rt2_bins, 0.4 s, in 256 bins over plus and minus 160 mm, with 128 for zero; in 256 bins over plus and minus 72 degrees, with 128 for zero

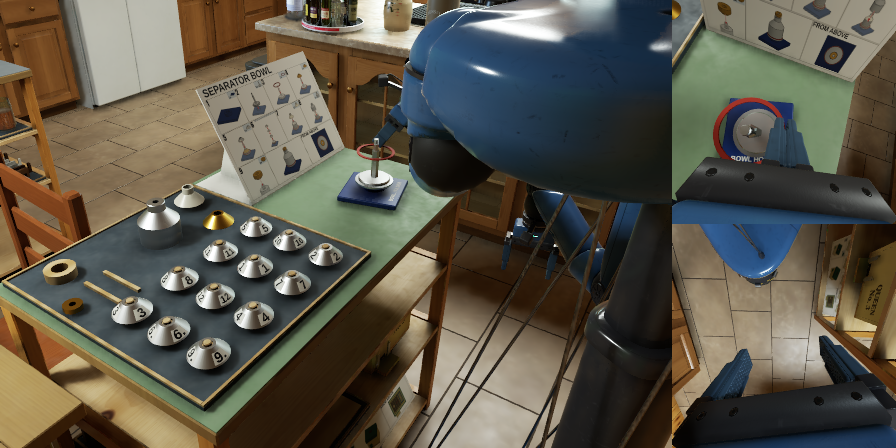R 361 -302 759, -2 1 -100, 75 66 -1, 94. L 695 -64 1011, 43 36 -83, 64 -77 0, 4. Base. Camera -429 647 1579, 75 -40 -53, -45 -89 2

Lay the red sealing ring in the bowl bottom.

0 128 128 128 128 128 128 0 128 128 88 128 128 128 255 128 128 128
